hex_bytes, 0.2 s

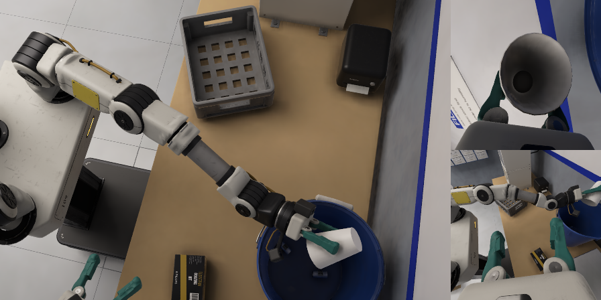R -217 751 33, 46 41 79, 88 -16 -44, 72. L 180 893 101, 85 -21 -48, 44 79 43, 51. Camera 1273, -4 95 31, 100 4 0

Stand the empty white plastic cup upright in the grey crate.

8008008008008008000007FC801804800800800514
